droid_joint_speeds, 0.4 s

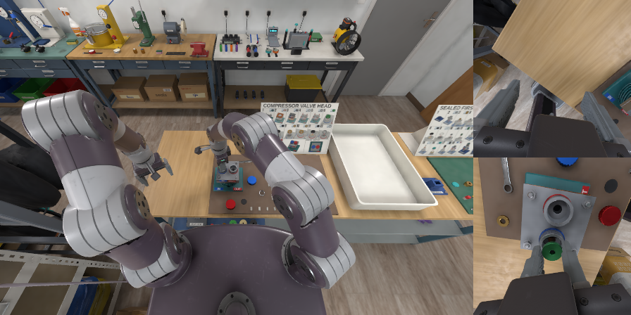R joints -33 44 25 69 0 43 104, 459 74 161, -1 -1 -100, -94 -33 1, 29. L joints 25 14 30 108 0 27 4, 364 332 216, 1 0 -100, 49 -87 0, 94. Torso joints 856. Base. Head 0 55. Camera 15 2 861, 57 0 -82, 0 -100 0

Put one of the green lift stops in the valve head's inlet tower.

[0.01, 0.01, 0.03, 0.01, 0.01, -0.07, -0.02, 0.71, 0.00, 0.00, 0.00, 0.00, 0.00, 0.00, 0.00, 0.00, 0.000, 0.000, 0.000, 0.000, 0.00, 0.00]
